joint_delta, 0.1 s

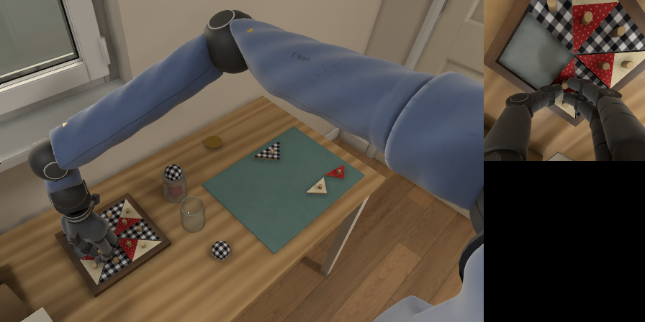R joints 81 29 -110 85 -65 -6 -53, 795 -166 799, -1 0 -100, -95 -32 1, 3, tips 0 -14 176, 15 14 178, -15 8 177. Torso joints 833. Camera 266 100 1691, 29 -63 -72, -88 -47 6

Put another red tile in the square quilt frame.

R499500500499501499499503t500498500i500501500m500502500
